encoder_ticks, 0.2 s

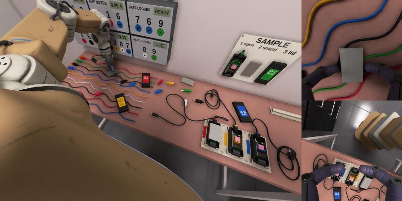R joints 135 36 -112 132 -70 30 55, 290 -234 206, 0 0 -100, -64 77 0, 27, tips 0 -22 130, 0 21 130. L joints 95 62 -127 51 -64 22 -22, 349 633 3, 0 0 -100, 27 96 0, 49, tips 0 33 131, 0 -32 131. Torso joints 603. Base. Head 42 54. Camera 71 51 526, 43 39 -81, 67 -74 0
3582,2454,772,3550,1255,2387,2675,27,0,-22,130,0,21,130,3128,2753,601,2631,1315,2294,1796,49,0,33,131,0,-32,131,603,0,0,2048,2526,2662

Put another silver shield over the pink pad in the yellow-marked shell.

3582,2454,772,3550,1255,2387,2675,27,0,-22,130,0,21,130,3129,2754,601,2632,1315,2293,1796,39,0,28,130,0,-27,131,603,0,0,2048,2526,2662
